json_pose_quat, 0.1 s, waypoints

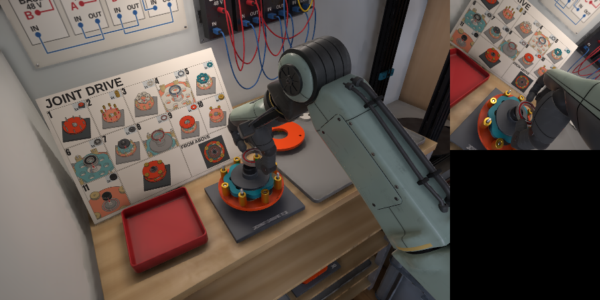R 539 41 124, 3 0 -100, 100 1 3, 27, tips 22 24 130, 22 87 131, 8 53 78, -14 49 70. Base. Camera 155 265 504, 72 -31 -62, -48 -87 -11
{"arm": {"position": [0.539, 0.041, 0.124], "rotation": [0.010, 0.702, 0.712, 0.012], "gripper": 0.027, "thumb": [0.022, 0.024, 0.130], "index": [0.022, 0.087, 0.131], "middle": [0.008, 0.053, 0.078], "ring": [-0.014, 0.049, 0.070]}, "base": [0.000, 0.000, 0.000]}

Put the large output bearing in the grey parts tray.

{"arm": {"position": [0.536, 0.018, 0.128], "rotation": [0.011, 0.702, 0.712, 0.008], "gripper": 0.012, "thumb": [0.022, 0.029, 0.128], "index": [0.023, 0.079, 0.129], "middle": [0.008, 0.054, 0.076], "ring": [-0.014, 0.050, 0.068]}}
